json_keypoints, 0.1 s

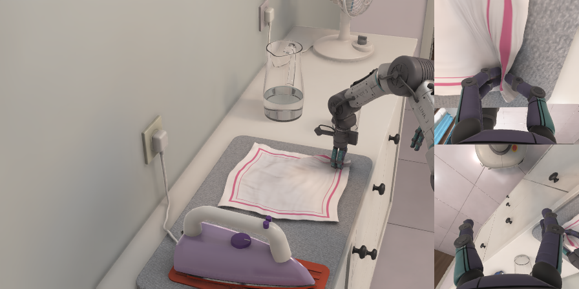R 274 26 934, 0 0 -100, 0 100 0, 83, tips 0 -50 96, 8 49 97, -8 49 97. L 402 193 841, -1 2 -100, 61 -79 -2, 2, tips 0 3 92, 8 -12 95, -8 -10 95. Camera -718 970 1760, 78 -31 -54, -39 -92 -4
{"right": {"points": [273.7, 25.6, 1054.2, 273.9, -26.0, 934.2, 273.8, 77.2, 934.2], "thumb": [0.0, -49.8, 96.1], "index": [7.6, 49.0, 96.9], "middle": [-7.6, 49.0, 96.9]}, "left": {"points": [402.4, 190.9, 961.3, 408.7, 184.1, 841.2, 395.0, 201.7, 841.5], "thumb": [0.0, 2.8, 92.5], "index": [7.6, -11.9, 95.0], "middle": [-7.6, -9.8, 94.7]}}

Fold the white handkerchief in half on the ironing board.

{"right": {"points": [274.2, 25.5, 1054.0, 274.4, -26.0, 934.0, 274.3, 77.2, 934.1]}, "left": {"points": [403.0, 190.4, 958.6, 408.5, 184.1, 838.5, 396.3, 199.9, 838.7], "thumb": [0.0, 0.9, 91.6], "index": [7.6, -6.0, 94.2], "middle": [-7.6, -5.7, 93.8]}}
